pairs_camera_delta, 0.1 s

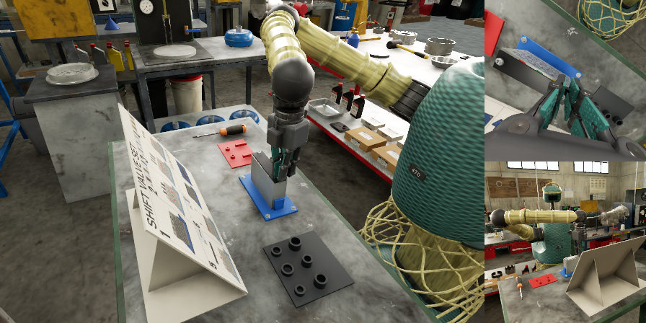R 103 21 708, 2 79 61, 62 47 -63, 9. Camera 554, 1 -81 -59

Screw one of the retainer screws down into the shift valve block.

position x=+1 y=+3 z=-4 rotation rx=-0.2 ry=+16.5 rz=+12.0 grip=-9
